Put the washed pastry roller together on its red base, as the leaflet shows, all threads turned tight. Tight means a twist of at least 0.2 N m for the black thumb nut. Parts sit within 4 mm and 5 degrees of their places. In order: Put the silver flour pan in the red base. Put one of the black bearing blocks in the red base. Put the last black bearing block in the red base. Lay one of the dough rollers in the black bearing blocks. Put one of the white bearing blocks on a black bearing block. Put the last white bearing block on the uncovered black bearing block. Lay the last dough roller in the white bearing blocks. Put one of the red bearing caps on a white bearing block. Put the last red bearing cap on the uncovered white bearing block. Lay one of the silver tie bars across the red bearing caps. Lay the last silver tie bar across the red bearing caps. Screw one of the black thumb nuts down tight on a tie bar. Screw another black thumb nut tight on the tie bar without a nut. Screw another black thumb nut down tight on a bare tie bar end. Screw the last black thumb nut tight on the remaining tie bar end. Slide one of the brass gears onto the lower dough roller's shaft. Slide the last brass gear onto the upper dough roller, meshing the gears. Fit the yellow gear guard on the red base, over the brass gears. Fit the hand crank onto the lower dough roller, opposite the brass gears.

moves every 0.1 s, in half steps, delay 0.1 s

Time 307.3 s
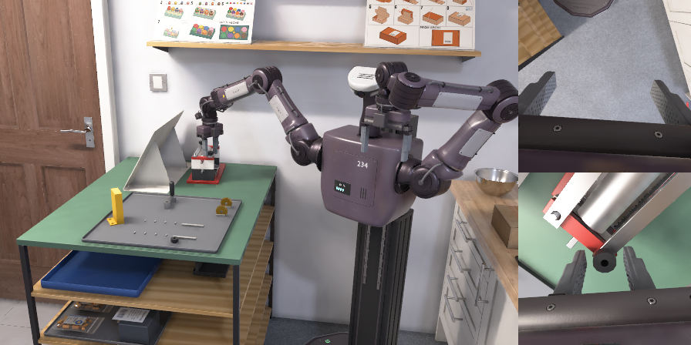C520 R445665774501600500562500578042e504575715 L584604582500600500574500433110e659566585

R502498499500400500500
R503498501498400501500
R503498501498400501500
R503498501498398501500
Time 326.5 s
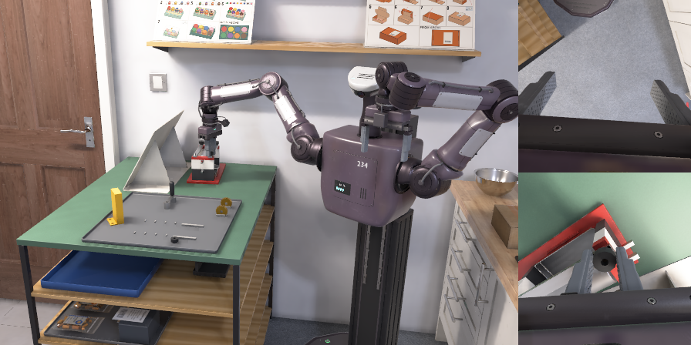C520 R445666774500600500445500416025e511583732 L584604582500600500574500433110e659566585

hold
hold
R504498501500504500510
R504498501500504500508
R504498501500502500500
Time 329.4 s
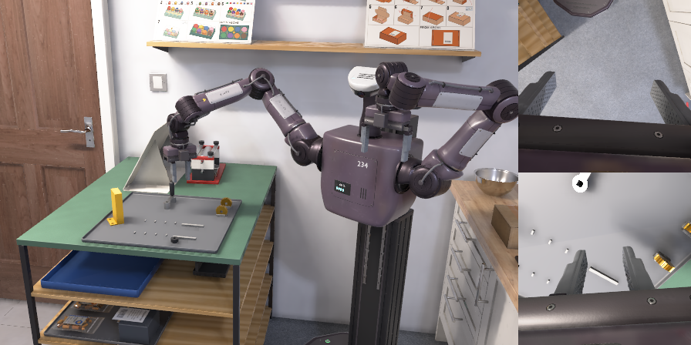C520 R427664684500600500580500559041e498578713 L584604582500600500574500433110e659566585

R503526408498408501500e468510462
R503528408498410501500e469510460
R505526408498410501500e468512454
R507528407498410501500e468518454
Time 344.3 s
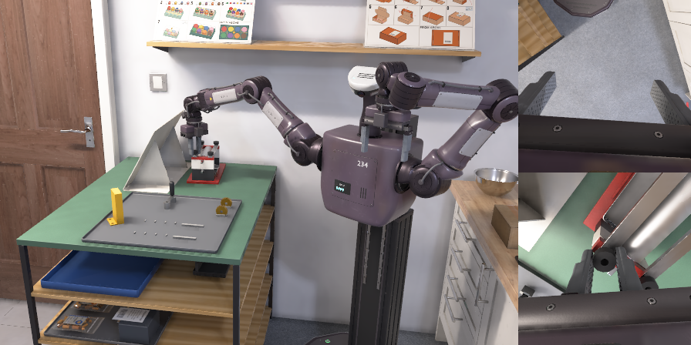C520 R428665774500600500585500552025e496584719 L584604582500600500574500433110e659566585

R503498501500602500500
R503498501500602500500
R502498499500600500500
R502498499500600500500
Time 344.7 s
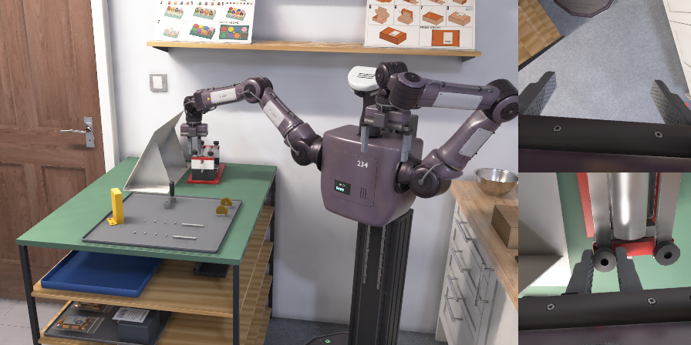C520 R428665774500600500599500486025e496585720 L584604582500600500574500433110e659566585

R504498501501600502500
R504498501500600500500
R504498501500602500500e496512506
R504498499501602502500
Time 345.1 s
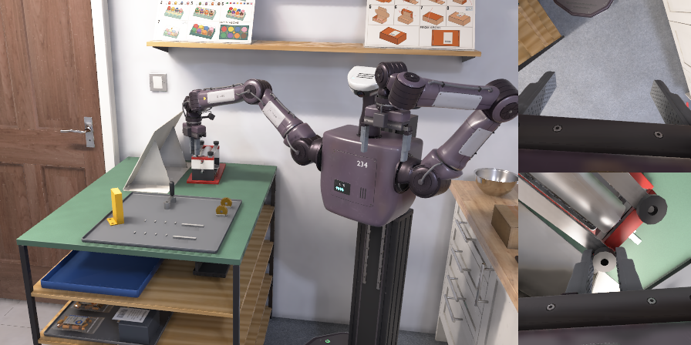C520 R428665774500600500560500420025e496587722 L584604582500600500574500433110e659566585

R504498499500600500500
R504498499500600500500
R504498499500602500500
R504498499500600500500
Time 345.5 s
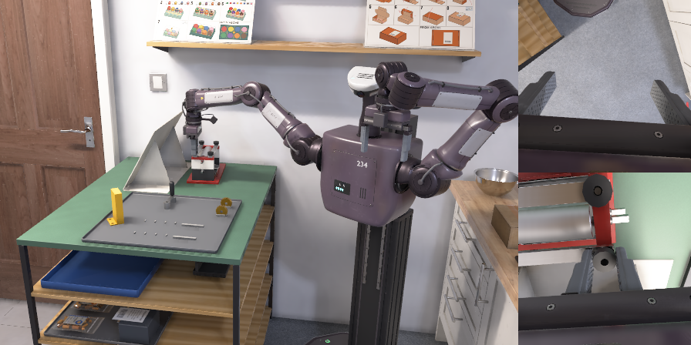C520 R428665774500600500486500401025e495590724 L584604582500600500574500433110e660566585

R504498499500600500500
R504498499500600500500e486524503
R504498499500600500500
R504498499500602500500
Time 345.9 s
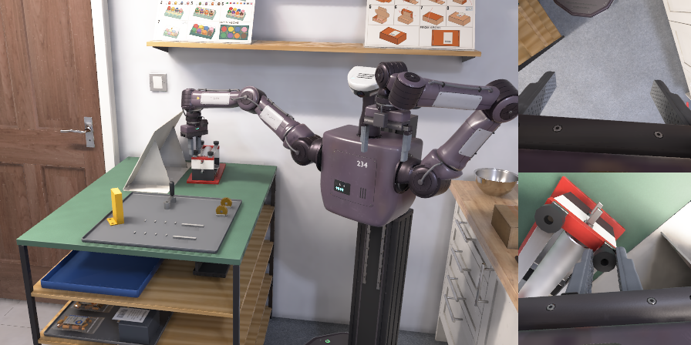C520 R428665775500600500420500439025e492595725 L584604582500600500574500433110e660566585

R504498499500602500500
R504498499500576500500
R504498499500534500500
R504498499500508500500
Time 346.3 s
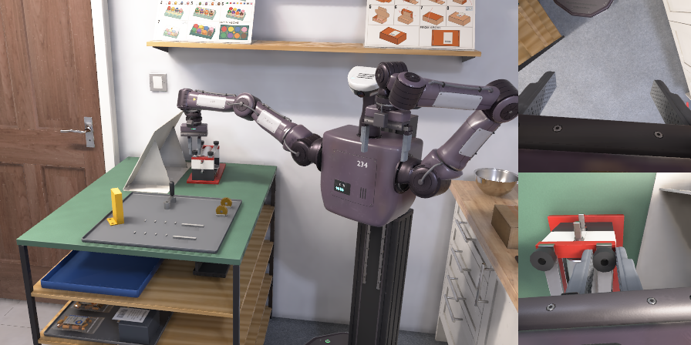C520 R428665775500600500400500499025e488602724 L584604582500600500574500433110e660566585

hold
hold
R503498497500500500517
hold
hold
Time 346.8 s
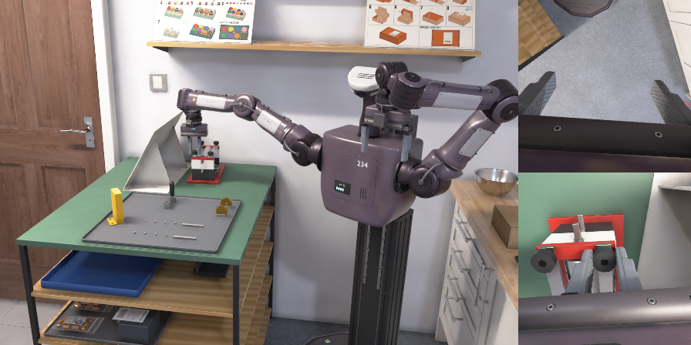C520 R428665775500600500400500501025e487602724 L584604582500600500574500433110e659566585

R504498499500498500500
hold
hold
R504498501500476500500
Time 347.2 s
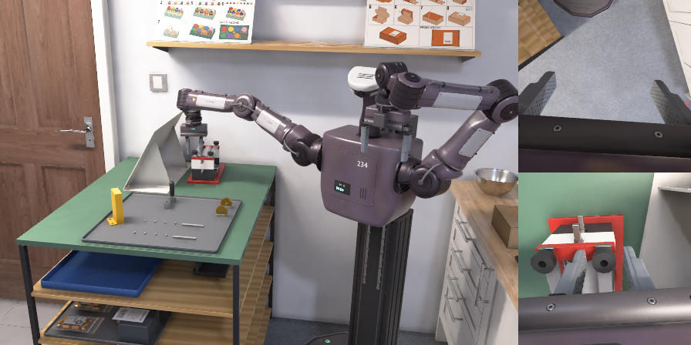C520 R428665774500600500400500500042e487602724 L584604582500600500574500433110e659566585

R504498499500436500500
R504498499500408500500
R504498499501400502500
R504498501501398502500e522468501
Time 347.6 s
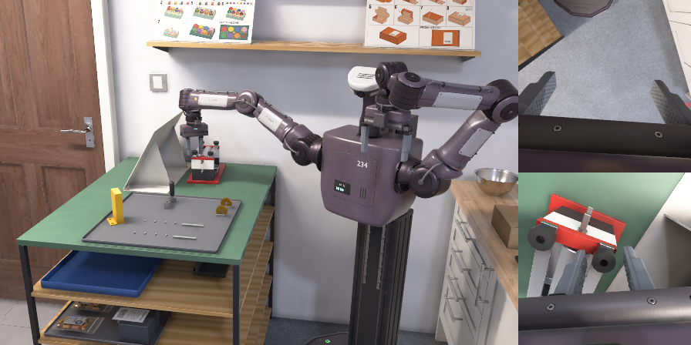C520 R428665774500600500414500450042e489599725 L584604582500600500574500433110e660566585

R504498501500398500500
R504498499500400500500
R502498499500400500500
R503496501500400500500
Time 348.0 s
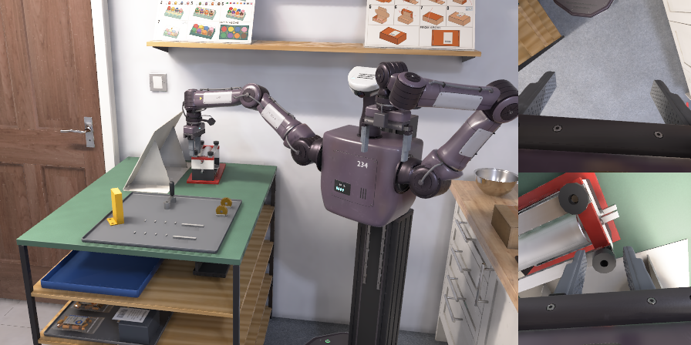C520 R428665774500600500475500403042e494592725 L584604582500600500574500433110e660566585

R504498501501400502500
R504498501501400502500
R503496501500400500500
R502496499500400500500
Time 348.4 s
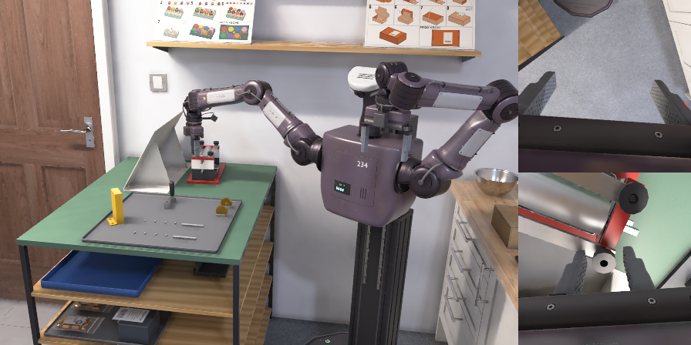C520 R428665774500600500551500414042e496588723 L584604582500600500574500433110e660566585

R502498499501400502500
R503498501501400502500
R504498501500400500500
R504498501500400500500
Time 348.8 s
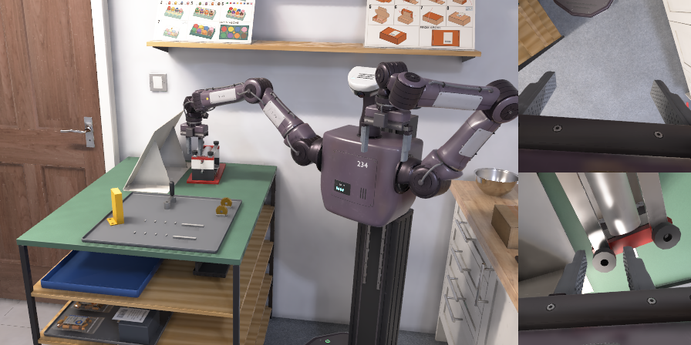C520 R428665774500600500597500475042e497585721 L584604582500600500574500433110e659566585

R502498499501400502500
R502498499501400502500
R503498501500398500500
R503498501500422500500
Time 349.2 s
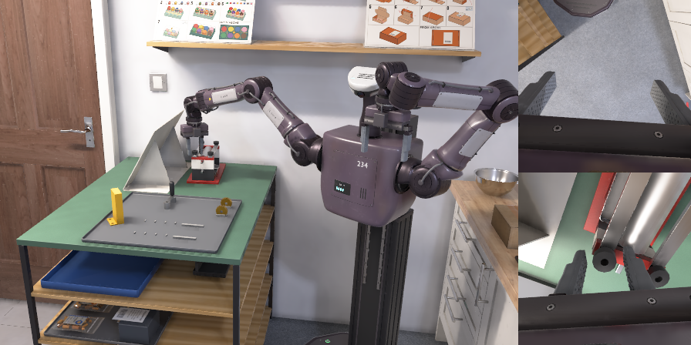C520 R428665774500600500586500550042e496584719 L584604582500600500574500433110e659566585

R502498499500464500500
hold
hold
R504498501498502501460
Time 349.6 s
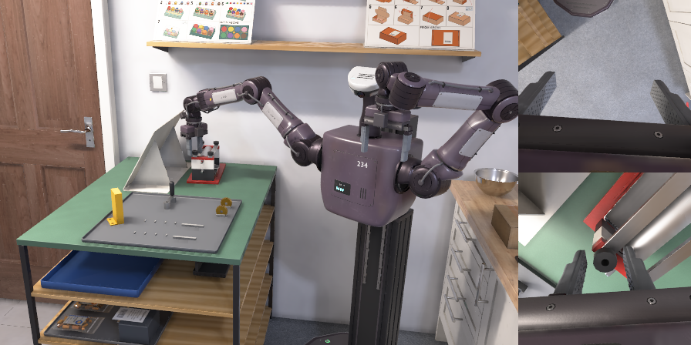C520 R428665774500600500570500571042e495585719 L584604582500600500574500433110e659566585

R504498501498502501460
R503498501500500500460
R502498499
R502498499501500502461
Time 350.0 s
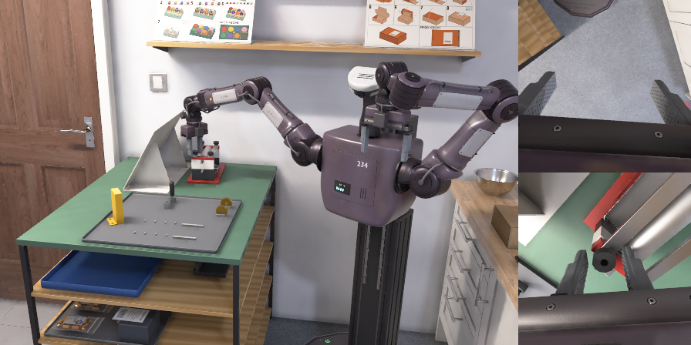C520 R428665774500600500571500571032e496585719 L584604582500600500574500433110e660566585

hold
hold
hold
R504498499500524500500
R504498499500566500500
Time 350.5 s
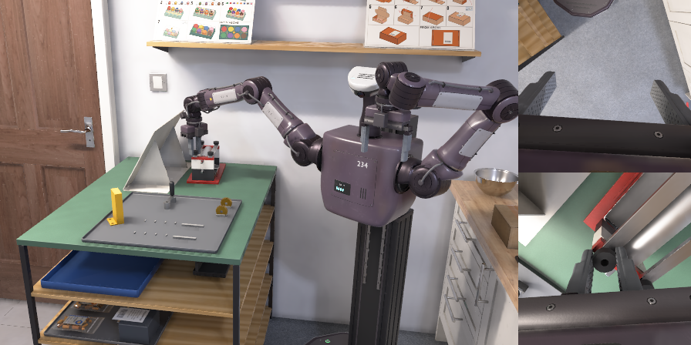C520 R428665774500600500571500571025e496585719 L584604582500600500574500433110e659566585

R504498499500594500500
R504498499500600500500
R504498499500602500500
R504498499500602500500
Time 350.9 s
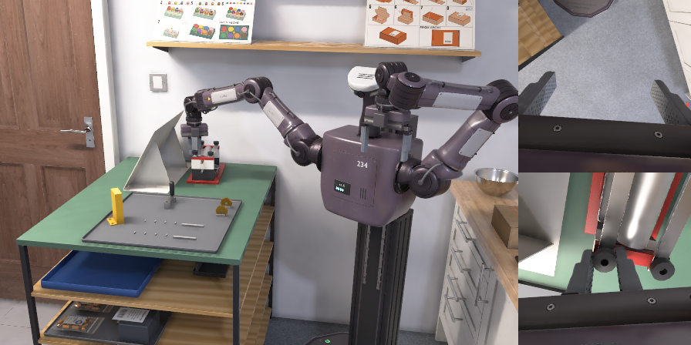C520 R428665774500600500599500516025e497585720 L584604582500600500574500433110e660566585

R504498499500600500500e497506505
R504498499500600500500
R504498499500602500500
R504498499500602500500
